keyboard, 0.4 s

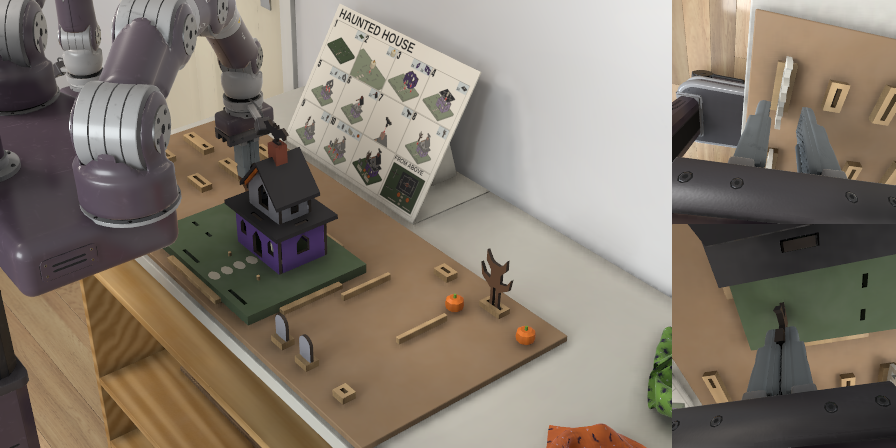R -175 993 1731, 0 100 1, -80 0 -60, 6. L -477 1012 1875, 0 100 0, 80 0 60, 28. Base. Camera 1107, -1 54 84, 100 2 0

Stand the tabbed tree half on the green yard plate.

R> w1 z28
